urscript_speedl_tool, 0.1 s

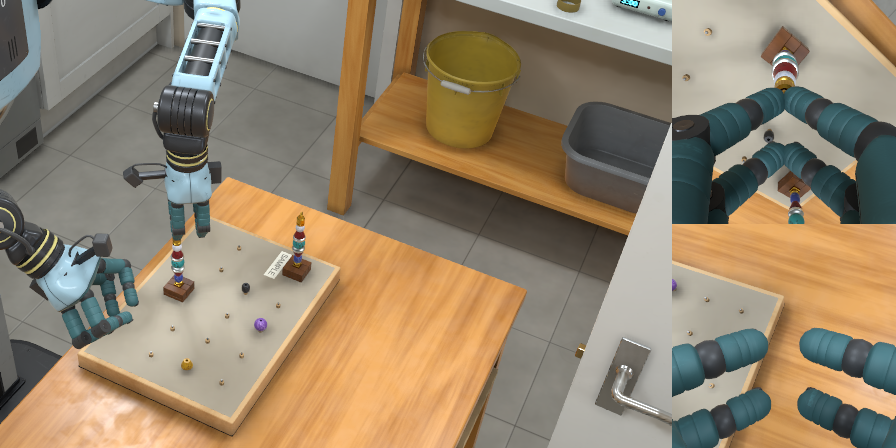R -191 983 879, 71 70 -7, -9 0 -100, 14, tips 19 -15 109, 19 15 109, -19 15 109, -19 -15 109. L -140 1037 1122, 0 100 0, -22 0 97, 0, tips 19 7 131, 19 -6 130, -19 -5 130, -19 6 130. Base. Camera 2086, 6 67 74, 100 -8 0

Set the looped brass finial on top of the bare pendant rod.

speedl(in_tool([0.000, 0.000, 0.000, 0.00, 0.00, 0.00]), a=5) # right
rq_move(223) # right
set_thumb([0.000, 0.000, 0.000]) # right
set_index([0.000, 0.000, 0.000]) # right
set_middle([0.000, 0.000, 0.000]) # right
set_ring([0.000, 0.000, 0.000]) # right
speedl(in_tool([0.000, 0.000, 0.000, 0.00, 0.00, 0.00]), a=5) # left
rq_move(249) # left
set_thumb([0.001, 0.023, 0.002]) # left
set_index([0.000, -0.028, 0.003]) # left
set_middle([0.000, -0.026, 0.003]) # left
set_ring([0.000, 0.027, 0.002]) # left
set_base([0.000, 0.000, 0.00])
